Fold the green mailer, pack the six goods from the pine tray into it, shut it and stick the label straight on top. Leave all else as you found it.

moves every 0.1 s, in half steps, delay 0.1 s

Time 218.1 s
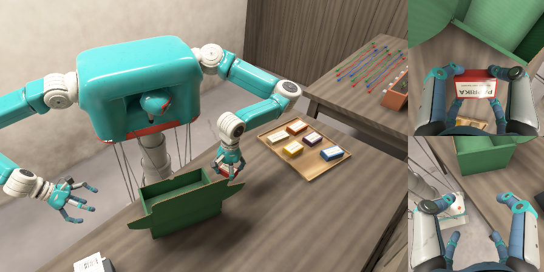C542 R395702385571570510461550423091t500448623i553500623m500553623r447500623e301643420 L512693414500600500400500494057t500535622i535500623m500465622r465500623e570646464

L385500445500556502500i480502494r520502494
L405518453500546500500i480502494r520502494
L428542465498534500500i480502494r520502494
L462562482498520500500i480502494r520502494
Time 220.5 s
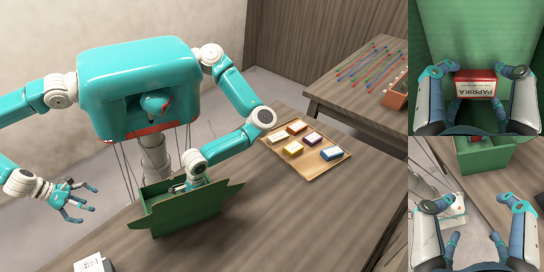C542 R395702385571570510461550423091t500448623i553500623m500553623r447500623e301643420 L486718402500600500407500537074t500544622i544500623m500457623r456500623e547659443

L498460500
L498420502
L504406506
L516412512t500501500i501500500m500498500r499500500
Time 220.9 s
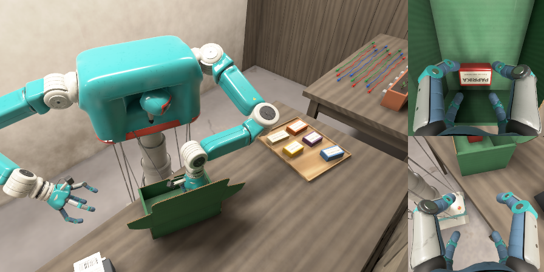C542 R395702385571570510461550423091t500448623i553500623m500553623r447500623e301643420 L486710402500600500407500537074t500544622i544500623m500457623r456500623e548655442

L542426528500496500500
L566444543502490500500t500504500i504500500m500496500r496500500
L574470543502486500500e559488557
L572488537500482500500t500504500i504500500m500496500r496500500e553498561
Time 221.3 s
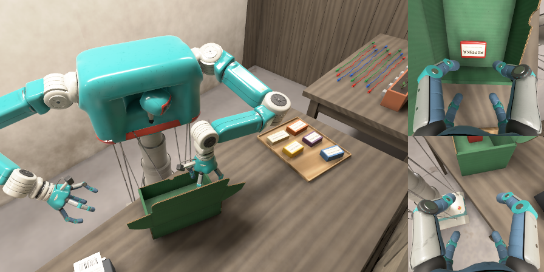C542 R395702385571570510461550423091t500448623i553500623m500553623r447500623e301643420 L495695407500600500406500534077t500545622i545500623m500455623r455500623e557646446

L570496533500480500500t500504500i504500500m500496500r496500500
L572496531500480500500i504500500r496500500
L574496531500480500500t500504500i505500500m500495500r495500500
L578496531500478500500m500497500
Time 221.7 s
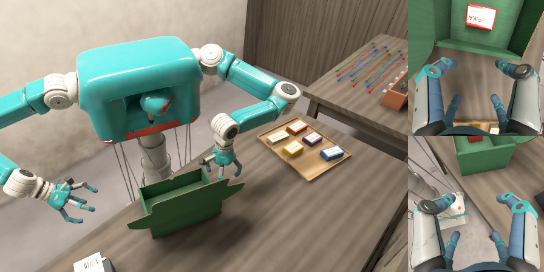C542 R395702385571570510461550423091t500448623i553500623m500553623r447500623e301643420 L511693414500600500402500520086t500550623i549500623m500451623r451500623e568645460

L594496525500474500500t500505500i505500500m500495500r495500500
L612494515500470500500t500502500i503500500m500497500r497500500
L624494499500466500500t500503500i503500500m500496500r497500500
L630496484500464500500i502500500r498500500
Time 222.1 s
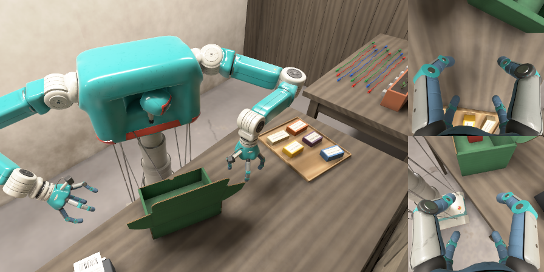C542 R395702385571570510461550423091t500448623i553500623m500553623r447500623e301643420 L531693419499600500400500501095t500554623i554500623m500446623r446500623e577640477

L632496474500464498500
L632496470500466498500
L632496470498466500500
L632496476498464500500
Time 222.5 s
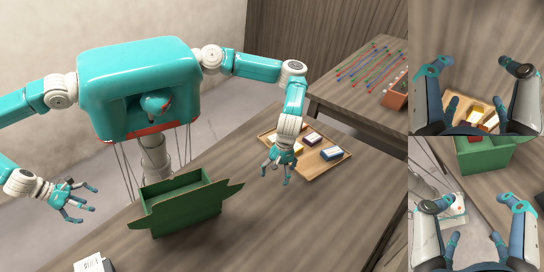C542 R395702385571570510461550423091t500448623i553500623m500553623r447500623e301643420 L560693414500600500403500474099t500556623i556500623m500444623r444500623e579636484

L630496494500462498500
L628498518500462498500
L613502553498462498500
L599504585498462498500
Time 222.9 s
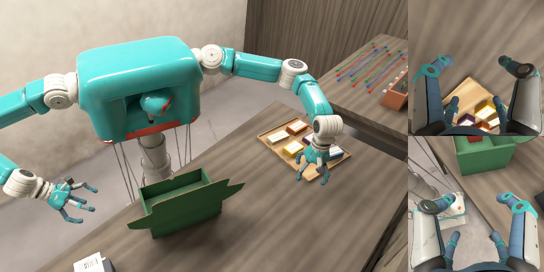C542 R395702385571570510461550423091t500448623i553500623m500553623r447500623e301643420 L592693413499600500417499445099t500556623i556500623m500444623r444500623e580635484

L589502603500464498500
L585502607500466498500
L583504605500466498500
L583504607500466500500
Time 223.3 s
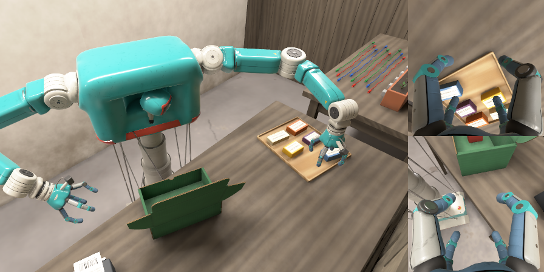C542 R395702385571570510461550423091t500448623i553500623m500553623r447500623e301643420 L612695435500600500435500424099t500556623i556500623m500444623r444500623e581630499

L583504607500466500500
L579508601500466498500
L557526573500476498500
L532540540500488500500
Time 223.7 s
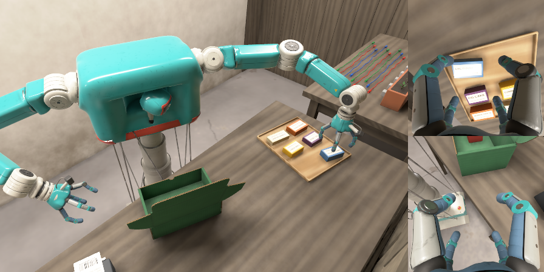C542 R395702385571570510461550423091t500448623i553500623m500553623r447500623e301643420 L629698457500600500456500410099t500556623i556500623m500444623r444500623e581627509

L512530516500496500500
hold
L500498502
hold
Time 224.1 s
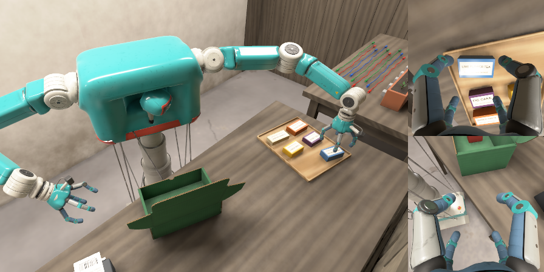C542 R395702385571570510461550423091t500448623i553500623m500553623r447500623e301643420 L632703460500600500459500409099t500556623i556500623m500444623r444500623e581630509

L500502500
L500524496
L500546496500502500500
L500550496
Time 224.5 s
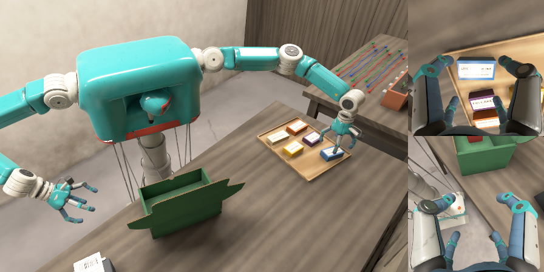C542 R395702385571570510461550423091t500448623i553500623m500553623r447500623e301643420 L632707460500600500458500409099t500556623i556500623m500444623r444500623e581632509

L500542498
L500534500
L500530502
L500518502
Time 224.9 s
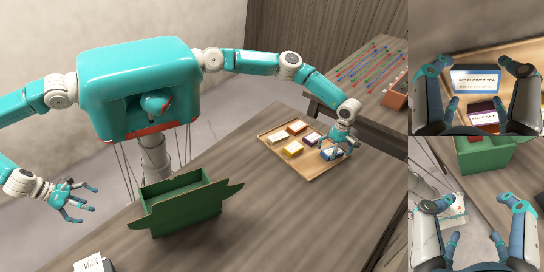C542 R395702385571570510461550423091t500448623i553500623m500553623r447500623e301643420 L632715459500600500458500409099t500556623i556500623m500444623r444500623e581638506

hold
hold
Lt500494500i495500500m500505500r504500500
L500498500t500486500i487500500m500513500r512500500
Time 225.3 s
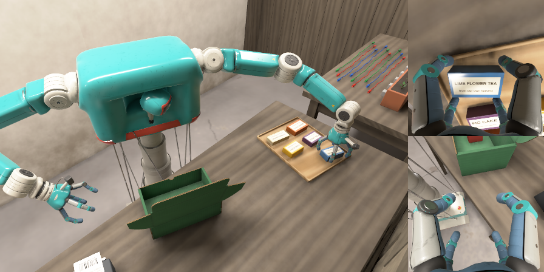C542 R395702385571570510461550423091t500448623i553500623m500553623r447500623e301643420 L632718460500600500458500409099t500556623i556500623m500444623r444500623e580639505

Lm500513500r512500500
Li488500500m500513500r512500500
Li495500500m500505500r505500500
Lt500506501i499500500m500501500r501500500
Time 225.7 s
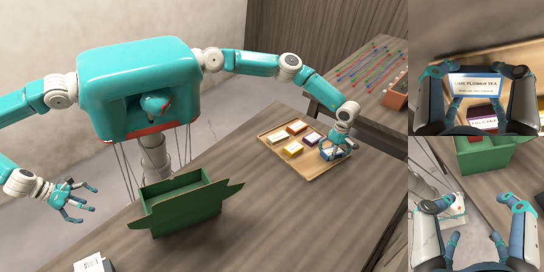C542 R395702385571570510461550423091t500448623i553500623m500553623r447500623e301643420 L632718460500600500458500409074t500543623i544500623m500456623r455500623e580639505

Lt500503500i491500499m500508499r508500499
Lt500495500i481500497m500518497r518500497
Lt500486498i474500494m500525494r525500494
Lr521500495
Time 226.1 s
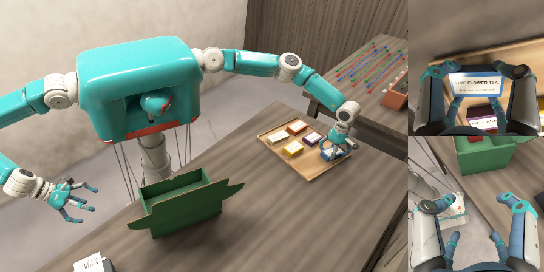C542 R395702385571570510461550423091t500448623i553500623m500553623r447500623e301643420 L632718460500600500458500409073t500546623i542500623m500459623r461500623e580639505

Lr519500495
hold
hold
hold
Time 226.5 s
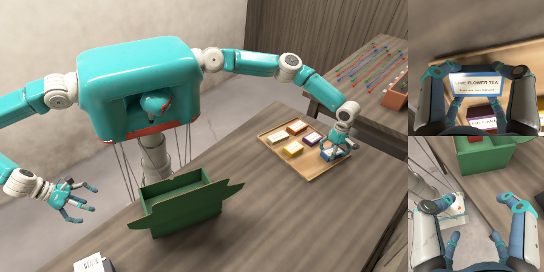C542 R395702385571570510461550423091t500448623i553500623m500553623r447500623e301643420 L632718460500600500458500409070t500544623i541500623m500461623r463500623e580639505

hold
hold
L500478502
L498456502
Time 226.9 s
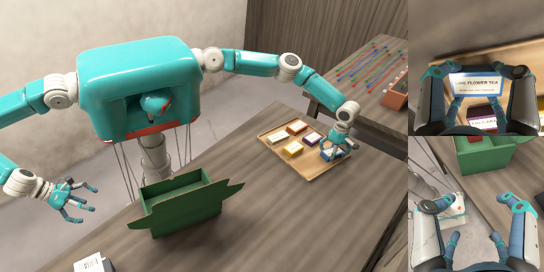C542 R395702385571570510461550423091t500448623i553500623m500553623r447500623e301643420 L632718460500600500458500409070t500544623i541500623m500461623r463500623e580639505

L498432500
L496418498
L490412490500504500500
L476420474500508500500
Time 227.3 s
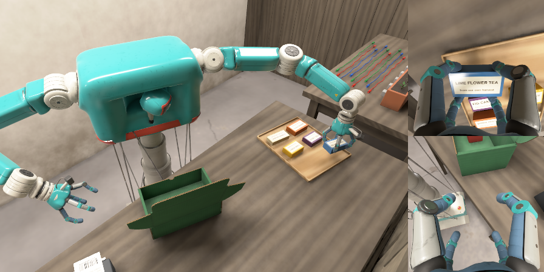C542 R395702385571570510461550423091t500448623i553500623m500553623r447500623e301643420 L631703459500600500458500409070t500544623i541500623m500461623r463500623e581632508

L451448441500516502500i476500493m501522494
L427478411500526502500m501522494
L417494397500530500500m502522494
L415498397500530500500m502522494
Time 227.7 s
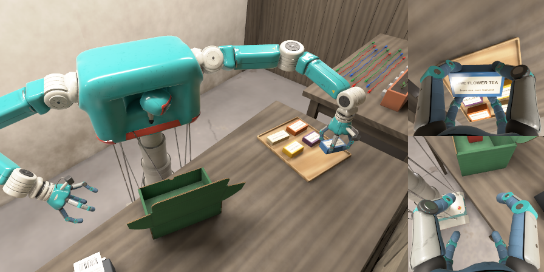C542 R395702385571570510461550423091t500448623i553500623m500553623r447500623e301643420 L619694444500600500444500417070t500544623i541500623m500461623r463500623e581627507

L415498397500530502500m502522494
L415498399500530502500m502522494
L411498401500530500500m502522494
L405498409500530500500m502522494
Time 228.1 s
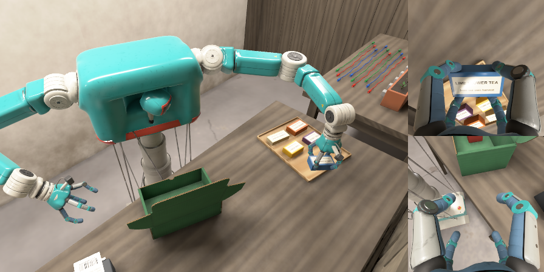C542 R395702385571570510461550423091t500448623i553500623m500553623r447500623e301643420 L601693422500600500427500432070t500544623i541500623m500461623r463500623e581632494

L391496435500532500500m502522494
L378498467500534500500m502522494
L372498498500532500500m502522494
L370498520500530502500m502522494
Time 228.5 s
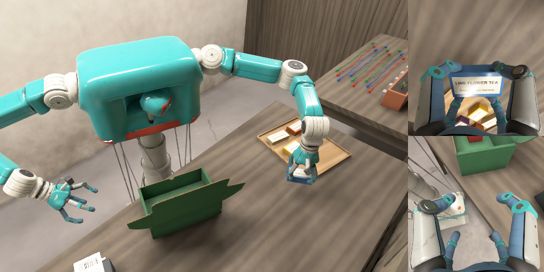C542 R395702385571570510461550423091t500448623i553500623m500553623r447500623e301643420 L576693410501600500412500452070t500544623i541500623m500461623r463500623e579635484

L370500530500530502500m502522494
L370500532502530502500m503522494
L368500530502530502500m503522494
L368500522500530502500m503522494
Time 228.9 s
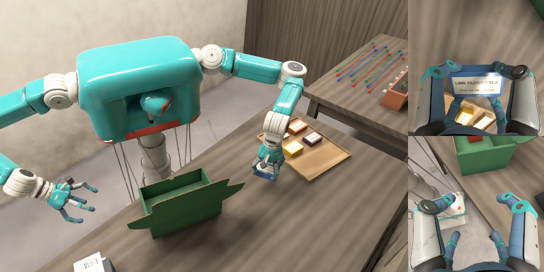C542 R395702385571570510461550423091t500448623i553500623m500553623r447500623e301643420 L548693417500600500404500473070t500544623i541500623m500461623r463500623e579637484

L368498506500532500500m503522494r518499495
L370498488502532500500m503522494r518499495
L372498468502530500500m503522494r518499495
L377498453500530502500m503522494r518499495
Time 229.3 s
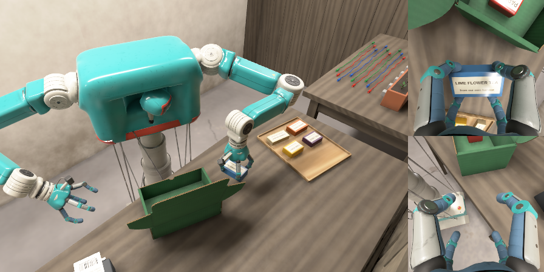C542 R395702385571570510461550423091t500448623i553500623m500553623r447500623e301643420 L519693417500600500400500497070t500544623i541500623m500461623r462500623e574643470

L379498445500530502500m503522494r518499495
L379498443500530500500m503522494r518499495
L379498443500530500500m503522494r518499495
L383500445500528500500m503522494r518499495
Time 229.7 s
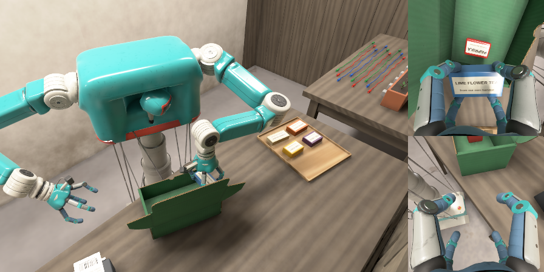C542 R395702385571570510461550423091t500448623i553500623m500553623r447500623e301643420 L492693405500600500402500519070t500544623i541500623m500461623r462500623e557647446

L395512451498526502500m504522494r518499495
L410530459498522502500m504522494r518499495
L448552475498514500500i476499493m504522494r518499495
L484570492i476499493m504522494r518499495
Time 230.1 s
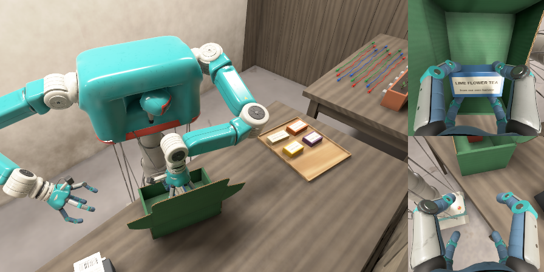C542 R395702385571570510461550423091t500448623i553500623m500553623r447500623e301643420 L470698395500600500407500537070t500544623i541500623m500461623r462500623e536647431

L500578500t500489499i476499494m504522494r518499495
L504574502i477499494m504522494r518499495
L514556508i476499494m504522494r518499495
L526534512i476499493m504522494r518499495
